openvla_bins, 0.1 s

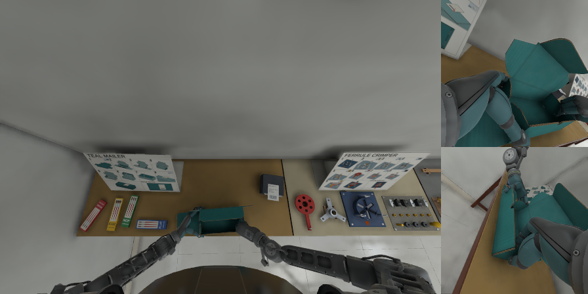R 115 416 806, -2 0 100, -95 -31 -2, 5, tips 12 29 124, 17 53 123, 6 45 59, -10 43 57. L -95 408 801, 93 11 35, 3 93 -37, 96, tips 13 17 119, 21 -117 117, 4 -113 121, -12 -112 118. Base. Head 0 69. Camera 1696, 0 -36 -93

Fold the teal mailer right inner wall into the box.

128 128 129 128 128 128 0 128 128 128 128 128 128 128 128 128 128 128 127 128 128 128 128 128 128 255 128 128 128 128 128 128 128 128 128 128 129 128 128 128 128 128 128
